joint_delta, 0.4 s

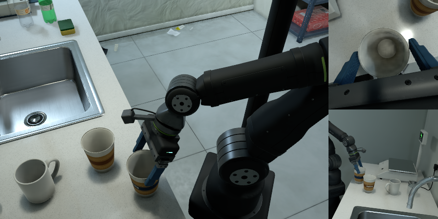R joints 72 -26 136 14 46 149, 134 -220 108, 29 -33 -90, -74 -67 0, 94. Camera 539 6 733, -67 -28 -69, -38 92 0

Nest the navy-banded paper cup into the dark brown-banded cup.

R504500500506501493494
